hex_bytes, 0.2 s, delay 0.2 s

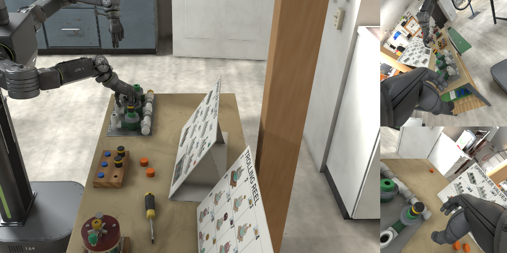R -242 839 1377, 0 100 0, 99 0 13, 46, tips 13 10 104, 20 68 105, 5 69 105, -8 33 55, -18 33 50. L -357 792 1859, 1 100 0, -29 0 96, 31, tips 13 -17 105, 20 -61 105, 6 -61 105, -9 -34 55, -18 -32 50. Base. Camera 995, 0 56 83, 100 -1 0

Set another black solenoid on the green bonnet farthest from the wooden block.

6257358B27F481C66F6CB8008008008008008008008008008008008008008008008008008008008008009C2800800800800800800800800800800800800800800800800800800
